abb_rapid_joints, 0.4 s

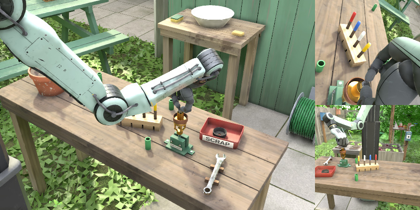R joints 39 28 81 36 -111 -83, 546 -243 185, -7 -3 -100, 54 84 -6, 4, tips 22 38 129, 25 68 131, 8 54 76, -14 51 67. Torso joints 736. Camera -403 -672 911, 72 40 -56, 48 -88 -1
MoveAbsJ [39.0,27.5,81.1,35.5,-111.0,-82.7], vmax, fine, tool0;
g_MoveTo 4.2;
Set_thumb [22.3,37.9,129.5];
Set_index [25.1,68.0,130.8];
Set_middle [8.1,54.2,75.5];
Set_ring [-13.6,51.4,67.4];
Set_torso [736.2];

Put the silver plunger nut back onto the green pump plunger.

MoveAbsJ [39.7,21.1,91.8,32.6,-102.4,-64.4], vmax, fine, tool0;
g_MoveTo 0.0;
Set_thumb [23.3,46.3,125.6];
Set_index [26.3,60.2,126.5];
Set_middle [8.1,53.4,76.2];
Set_ring [-13.6,51.0,67.6];
